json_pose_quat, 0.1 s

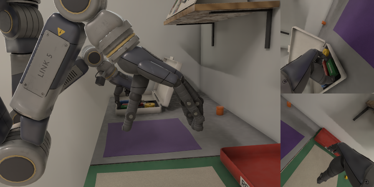R 448 -159 133, 0 0 -100, 100 0 0, 96, tips 15 -12 123, 21 106 124, 4 106 125, -13 107 122, -28 104 102. L 393 336 42, 0 42 -91, -100 -1 0, 40, tips 15 -10 124, 15 -86 126, 6 -45 63, -10 -43 56, -22 -42 51. Base. Camera 396 -544 274, 5 97 -22, 100 -6 -5
{"right": {"position": [0.448, -0.159, 0.133], "rotation": [0.000, 0.707, 0.707, -0.001], "gripper": 0.096, "thumb": [0.015, -0.012, 0.123], "index": [0.021, 0.106, 0.124], "middle": [0.004, 0.106, 0.125], "ring": [-0.013, 0.107, 0.122], "little": [-0.028, 0.104, 0.102]}, "left": {"position": [0.393, 0.336, 0.042], "rotation": [0.154, -0.694, 0.686, 0.154], "gripper": 0.040, "thumb": [0.015, -0.010, 0.124], "index": [0.015, -0.086, 0.126], "middle": [0.006, -0.045, 0.063], "ring": [-0.010, -0.043, 0.056], "little": [-0.022, -0.042, 0.051]}, "base": [0.000, 0.000, 0.000]}

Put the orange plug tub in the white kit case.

{"right": {"position": [0.449, -0.159, 0.133]}, "left": {"position": [0.413, 0.317, 0.059], "rotation": [0.127, -0.719, 0.670, 0.135], "gripper": 0.031, "thumb": [0.015, -0.014, 0.124], "index": [0.015, -0.077, 0.126], "middle": [0.006, -0.043, 0.075], "ring": [-0.010, -0.040, 0.066], "little": [-0.021, -0.039, 0.059]}}
